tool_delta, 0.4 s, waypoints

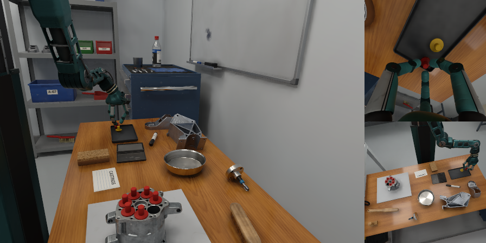R -322 385 1133, 0 100 -1, -92 0 -39, 23, tips 0 -20 153, 17 10 152, -17 10 152. Base. Camera 427, 1 31 95, 100 -3 0

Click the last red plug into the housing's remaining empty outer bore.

R500500509500500500485t500510500i494497500m506497500 B500500500
